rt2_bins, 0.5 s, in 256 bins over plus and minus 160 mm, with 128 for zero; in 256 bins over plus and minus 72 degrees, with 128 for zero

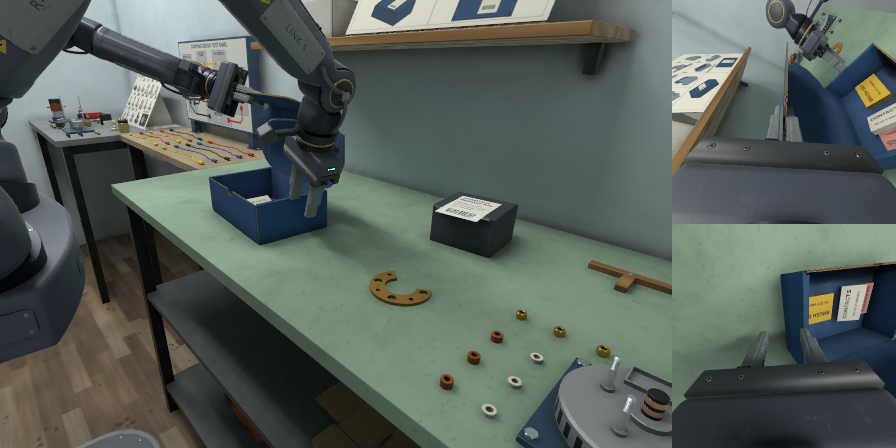R 529 -149 81, 0 35 -94, 0 94 35, 46. L 570 88 246, 34 -93 -16, -42 0 -91, 2. Base. Camera 171 -731 315, 55 74 -38, 80 -60 0

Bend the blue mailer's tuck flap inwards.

0 128 128 128 128 128 128 150 125 128 112 128 72 128 255 128 128 128
